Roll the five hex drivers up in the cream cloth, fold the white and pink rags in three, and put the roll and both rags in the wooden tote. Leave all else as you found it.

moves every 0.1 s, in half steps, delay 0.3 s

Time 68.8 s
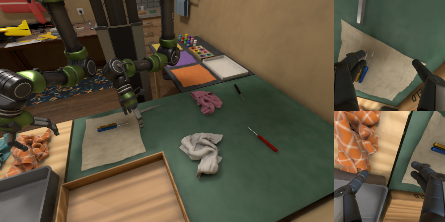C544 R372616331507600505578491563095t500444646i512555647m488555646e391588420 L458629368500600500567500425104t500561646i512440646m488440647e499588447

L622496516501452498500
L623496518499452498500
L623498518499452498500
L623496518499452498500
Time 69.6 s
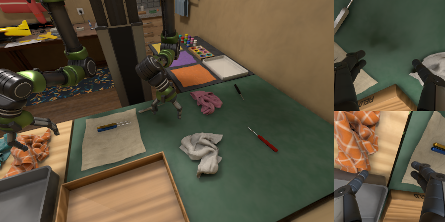C544 R372616331507600505578491563095t500444646i512555647m488555646e391588420 L498626372499600500595501468104t500561646i512440646m488440647e501587460

L620498524501450498500
L620498532501452498500
L617500543501452498500
L613500551501452498500
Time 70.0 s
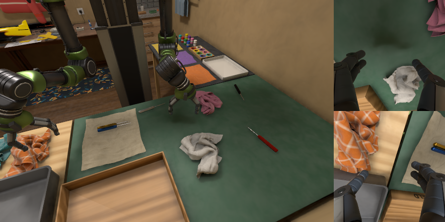C544 R372616331507600505578491563095t500444646i512555647m488555646e391588420 L518626375499600500600501496104t500561646i512440646m488440647e497587460

L609502556501452498500
L609502558501452498500
L608502560501454498500
L610500560501454496500
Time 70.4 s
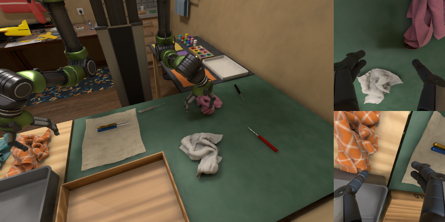C544 R372616331507600505578491563095t500444646i512555647m488555646e391588420 L537626382499600500597501523104t500561646i512440646m488440647e494587458

L610500560501452496500
L610500560501452498500
L610500560501452498500
L608502560501452498500
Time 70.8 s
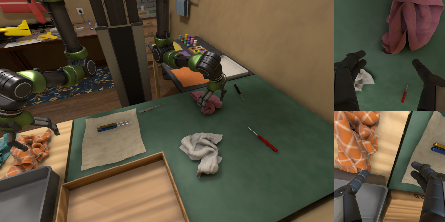C544 R372616331507600505578491563095t500444646i512555647m488555646e391588420 L555626391499600500588501548104t500561646i512440646m488440647e492588454

L603504565502454499500
L595506573502454499500
L584508582501456498500
L575508590501458498500
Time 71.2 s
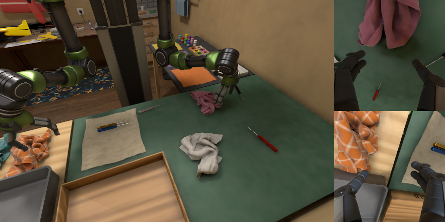C544 R373616331507600505578491563095t500444646i512555647m488555646e391588420 L572627401500600499571501570104t500561646i512440646m488440647e497588446

L570510595501458498500
L568512597500458500500
L568512597500458500500
L568512597502458499500
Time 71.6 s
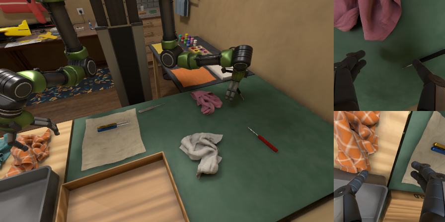C544 R373616331507600505578492563095t500444646i512555647m488555646e391588420 L587628414500600500552501586104t500561646i512440646m488440647e503588442

L567512598502458499500
L564512596502460499500
L555514583500462500500
L543516565501466498500
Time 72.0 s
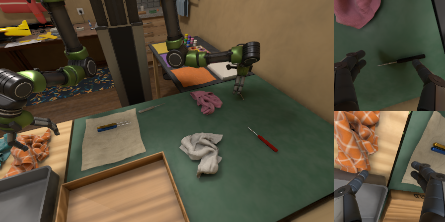C544 R373616331507600505578492563095t500444646i512555647m488555646e391588420 L598630430500600500530501596104t500561646i512440646m488440647e511587441

L525520540501472498500
L511520522502478499500
L502518507500484500500
L499514502500488500500
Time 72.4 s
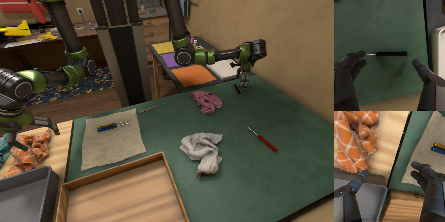C544 R373616331507600505578492563095t500444646i512555647m488555646e391588420 L607633443500600500509500600104t500561646i512440646m488440647e520585441

hold
L498504501
hold
hold
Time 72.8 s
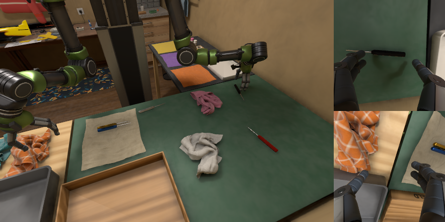C544 R373616331507600505578492563095t500444646i512555647m488555646e391588420 L608636444500600500499500600104t500561646i512440646m488440647e523585441

hold
hold
hold
L498498501
L496498501
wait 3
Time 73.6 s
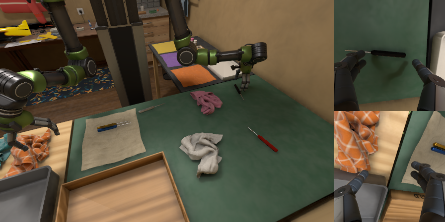C544 R373616331507600505578492563095t500444646i512555647m488555646e391588420 L608637444500600500499500600104t500561646i512440646m488440647e523585441

L498504501
L498512501
L498522501
L499528502
L499530502
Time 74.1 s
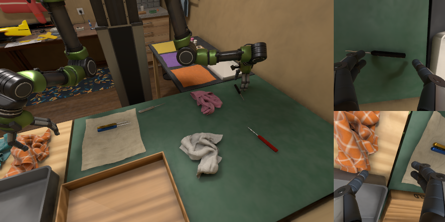C544 R373616331507600505578492563095t500444646i512555647m488555646e391588420 L607637444500600500499500600104t500561646i512440646m488440647e523585441

L499528502
L498522499
L498518499
L498512499
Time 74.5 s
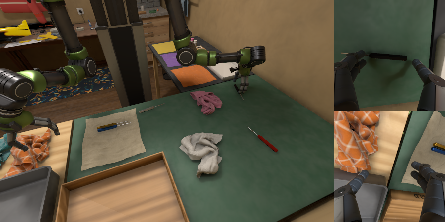C544 R373616331507600505578492563095t500444646i512555647m488555646e391588420 L607641444500600500499500600104t500561646i512440646m488440647e523585441

L498508501
L498504501
hold
L499500502
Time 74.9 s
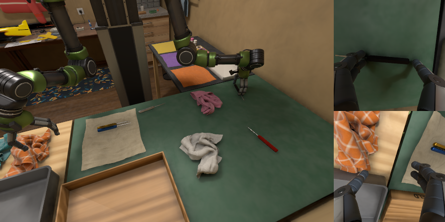C544 R373616331507600505578492563095t500444646i512555647m488555646e391588420 L607645444500600500499500600104t500561646i512440646m488440647e523585441

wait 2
Lt500497499i500505500m500505500
Li500506500
Lt500496500m500506500
Lt500494500i500506500m500506500
Lt500494500i500506500m500506500
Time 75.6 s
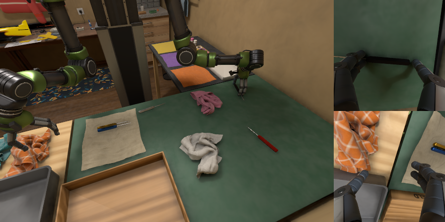C544 R373616331507600505578492563095t500444646i512555647m488555646e391588420 L607645444500600500499500600103t500560646i512440646m488440646e523585441

Lt500495500i500506500m500506500
Lt500495500i500506500m500506500
Lt500500501i500507500m500506500
Lm500507501
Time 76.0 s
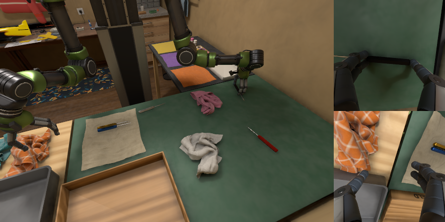C544 R373616331507600505578492563095t500444646i512555647m488555646e391588420 L607645444500600500499500600089t500553645i512448646m488447646e523585441

Li500507501
Lt500501500i500506499m500506500
Li500506498
Lt500501500i500506497m500505499
Li500507494m500506498
Li500507494m500506497
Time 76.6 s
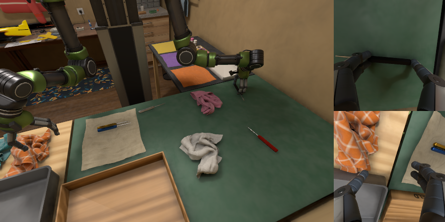C544 R373616331507600505578492563095t500444646i512555647m488555646e391588420 L607645444500600500499500600086t500556646i512454646m488452646e523585441

Lt500499500i500506493m500507493
Lt500499500i500505493m500507493
Lt500499500i500506493m500506493
Lt500499500i500507494m500506493
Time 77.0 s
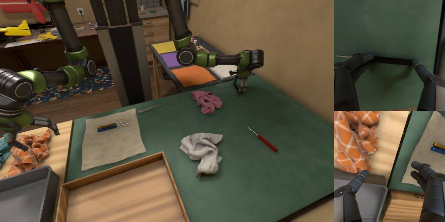C544 R373616331507600505578492563095t500444646i512555647m488555646e391588420 L607645444500600500499500600082t500558646i512461640m488457644e523585441

Li500507496m500507494
Lt500498501i500507498m500507495
Li500507499m500507497
Lt500497501i500506499m500507498
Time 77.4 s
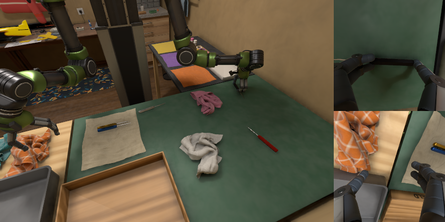C544 R373616331507600505578492563095t500444646i512555647m488555646e391588420 L607645444500600500499500600081t500561645i512464633m488462635e523585441

Lt500497501m500507498
Lt500497501
hold
Lt500497501
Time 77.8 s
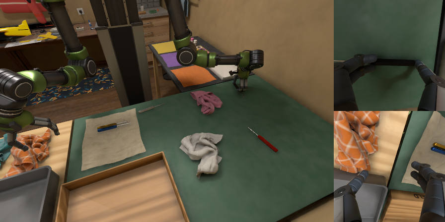C544 R373616331507600505578492563095t500444646i512555647m488555646e391588420 L607645444500600500499500600081t500564644i512468632m488466632e523585441

Li500498500m500501500
Lt500493502i500500499m500502500
Lt500488502i500502499m500504499
Lt500486502i500504498m500507498
Li500505499
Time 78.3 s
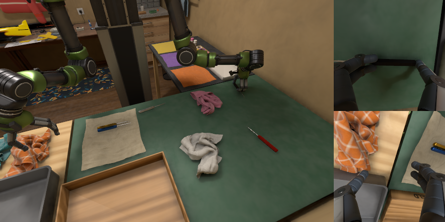C544 R373616331507600505578492563095t500444646i512555647m488555646e391588420 L607645444500600500499500600081t500566644i512469632m488467632e523585441

hold
Lt500488502
hold
hold
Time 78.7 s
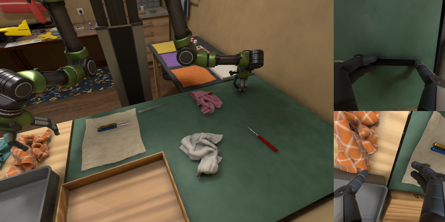C544 R373616331507600505578492563095t500444646i512555647m488555646e391588420 L607645444500600500499500600080t500563645i512468632m488465632e523585441

L498496501
L498494501
L498490501
L498488501
L498482501
L498478501
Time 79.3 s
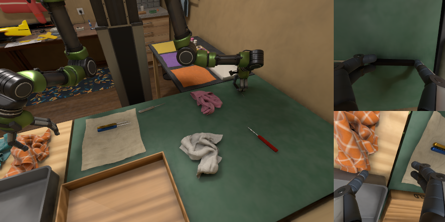C544 R373616331507600505578492563095t500444646i512555647m488555646e391588420 L607645444500600500499500600080t500563645i512467632m488465632e523585441

L499472502
L499468502
L499470502
L498474501
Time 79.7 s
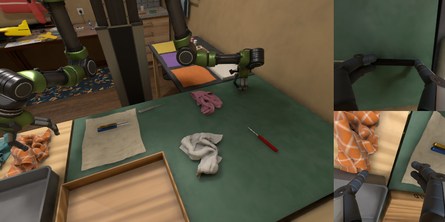C544 R373616331507600505578492563095t500444646i512555647m488555646e391588420 L607643444500600500499500600080t500563645i512467632m488465632e522585441

hold
hold
hold
hold
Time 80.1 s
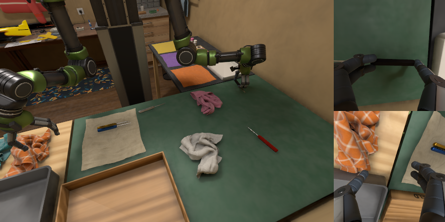C544 R373616331507600505578492563095t500444646i512555647m488555646e391588420 L607638444500600500499500600080t500563645i512467632m488465632e522585441

L500496494501498498500
L502492486499496496500
L503488472499494489500
L505482456498494485500
L507478442495492478500
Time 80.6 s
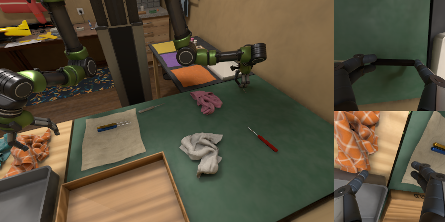C544 R373616331507600505578492563095t500444646i512555647m488555646e391588420 L607637443500600500498500600080t500563645i512467632m488465632e522585441

L508474432495490474500
L509474428491488471500
L507474425489488470500
L504472422487488472500
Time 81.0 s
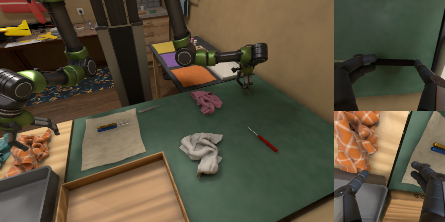C544 R373616331507600505578492563095t500444646i512555647m488555646e391588420 L609635436510600499494502600080t500563645i512467632m488465632e521585440

L495472418484488473500
L480472412480488474500
L465474406478488475500
L450472400473488476500
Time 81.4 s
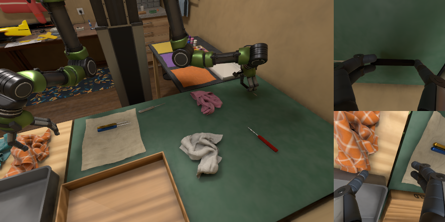C544 R373616331507600505578492563095t500444646i512555647m488555646e391588420 L610630423526596495488509599080t500563645i512467632m488465632e518586438

L438472397470488480500
L433472393465488483500
L433474393464488486500
L433474393463490490500
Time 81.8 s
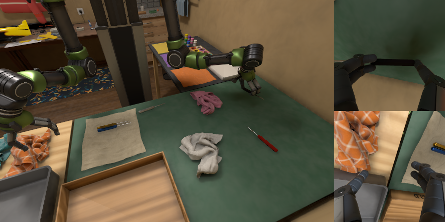C544 R373616331507600505578492563095t500444646i512555647m488555646e391588420 L605626407540590485483523596080t500563645i512467632m488465632e512587438

L433474393462492494500
L430476397461492498500
L427476402460492502500
L418480412463492507500
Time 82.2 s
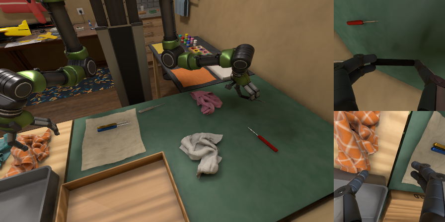C544 R373616331507600505578492563095t500444646i512555647m488555646e391588420 L595622389549582472480542588080t500563645i512467632m488465632e505588440

L409486422463492513500
L403490431464492517500
L399494438467492522500
L396496439471492525500
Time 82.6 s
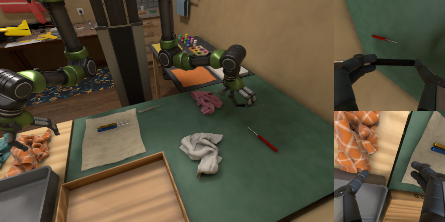C544 R373616331507600505578492563095t500444646i512555647m488555646e391588420 L582618372550575457475560576080t500563645i512467632m488465632e501588442

L396496441473492530500
L394498441475492533500
L393496443477492533500
L392498447480492536500
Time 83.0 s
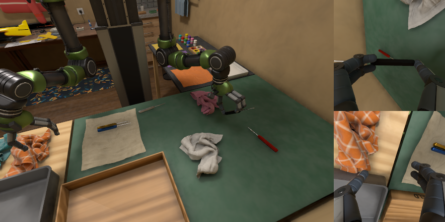C544 R372616331507600505578492563095t500444646i512555647m488555646e391588420 L566617361544572447464569563080t500563645i512467632m488465632e498588445

L391498452483492539500
L387502464487490540500
L384506476491488543500
L390508487496488540500
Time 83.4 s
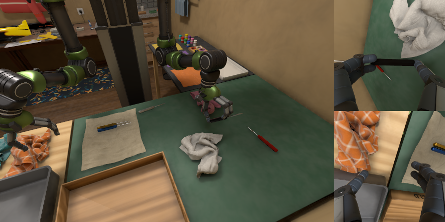C544 R373616331507600505578492563095t500444646i512555647m488555646e391588420 L548617351534572440448567552080t500563645i512467632m488465632e496588447

L398510496500488539500
L413508500503490534500
L423508502505490528500
L433508503508490525500
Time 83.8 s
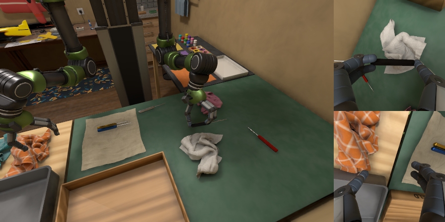C544 R372616331507600505578492563095t500444646i512555647m488555646e391588420 L529618347521576438430556545080t500563645i512467632m488465632e496588449

L435506502508490523500
L437506502510490523500
L437504502510490523500
L437506502511490522500
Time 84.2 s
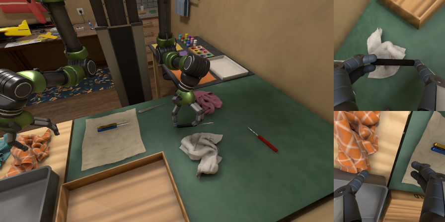C544 R372616331507600505578492563095t500444646i512555647m488555646e391588420 L516619347512581442419542541080t500563645i512467632m488465632e495588451

L438506500511490520500
L436506500514490518500
L434506501516488519500
L427506503518486519500
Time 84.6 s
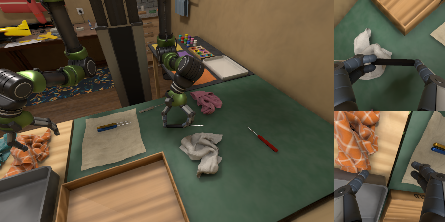C544 R372616331507600505578492563095t500444646i512555647m488555646e391588420 L506621347505585448412529538080t500563645i512467632m488465632e496588451

L417508507520482520500
L406510512523478521500
L394514517527476522500
L388518524532472519500
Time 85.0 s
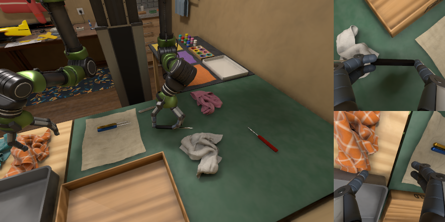C544 R372616331507600505578492563095t500444646i512555647m488555646e391588420 L494622347500590456407517534080t500563645i512467632m488465632e497588449

L387520528533470517500
L387520530532468511500
L386520532531468506500
L386518532531468502500
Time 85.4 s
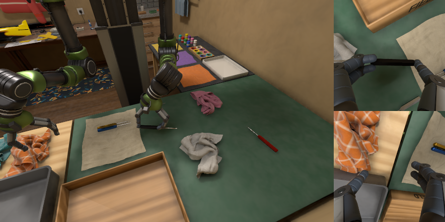C544 R372616331507600505578492563095t500444646i512555647m488555646e391588420 L477625350495595471402502521080t500563645i512467632m488465632e497588448

L386518532529466499500
L388518530525466498500
L393520530521468497500
L400520527515472498500
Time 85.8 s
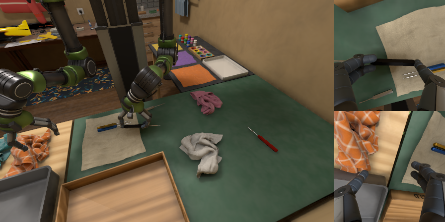C544 R372616331507600505578492563095t500444646i512555647m488555646e391588420 L458628355497599488400497503080t500563645i512467632m488465632e497588445

L408520525509476498500
L415520523504478499500
L422520521500480500500
L431520519499482502500
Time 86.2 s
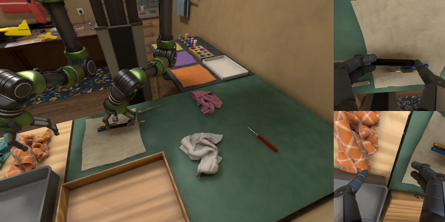C544 R372616331507600505578491563095t500444646i512555647m488555646e391588420 L441632360500600499401500485080t500563645i512467632m488465632e495588441

L440516517499486502500
L455512513499490502500
L468506510499492502500
L484504506
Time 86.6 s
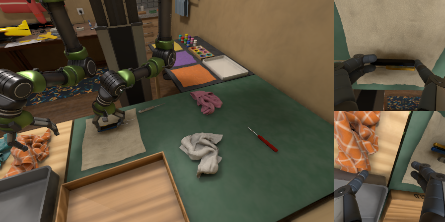C544 R372616331507600505578491563095t500444646i512555647m488555646e391588420 L428635363501600500404501474080t500563645i512467632m488465632e493588439

hold
hold
hold
hold
